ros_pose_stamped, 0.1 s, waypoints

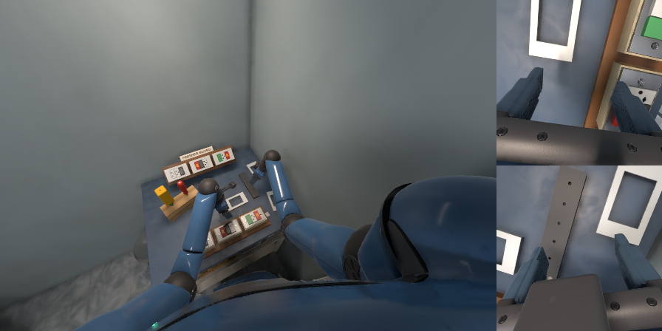R 617 -221 71, 26 22 -94, 64 -77 -1, 86. L 469 -13 91, 3 -19 -98, -98 -19 0, 86. Base. Camera 103 -22 851, 60 -18 -78, -28 -96 0
right_pose: {position: {x: 0.6170, y: -0.2212, z: 0.0710}, orientation: {x: -0.926, y: -0.334, z: -0.163, w: 0.062}}
right_gripper: {position: 0.0857}
left_pose: {position: {x: 0.4690, y: -0.0131, z: 0.0912}, orientation: {x: 0.769, y: -0.633, z: 0.072, w: 0.061}}
left_gripper: {position: 0.0857}
base: {forward: 0.0000, left: 0.0000, turn_left: 0.000}

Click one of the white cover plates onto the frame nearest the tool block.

right_pose: {position: {x: 0.6645, y: -0.2357, z: 0.0655}, orientation: {x: -0.959, y: -0.225, z: -0.168, w: 0.041}}
left_pose: {position: {x: 0.5022, y: -0.0477, z: 0.0824}, orientation: {x: 0.771, y: -0.634, z: 0.040, w: 0.035}}
base: {forward: 0.0003, left: -0.0002, turn_left: 0.000}
